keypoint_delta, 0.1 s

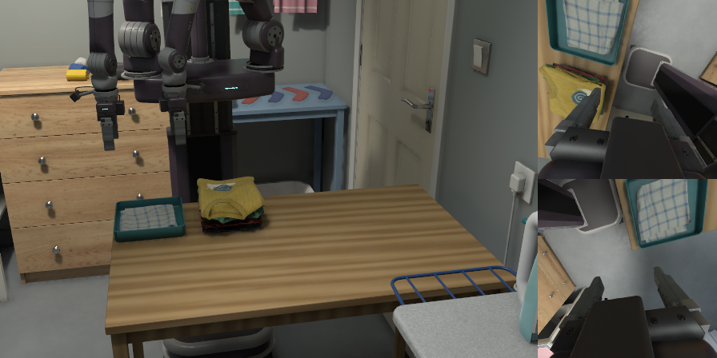R -458 581 1707, 0 100 1, 12 1 -99, 90. L -272 582 1751, 0 100 0, -28 0 96, 90. Base. Camera 792, 0 38 92, 100 1 0

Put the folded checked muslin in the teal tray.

done
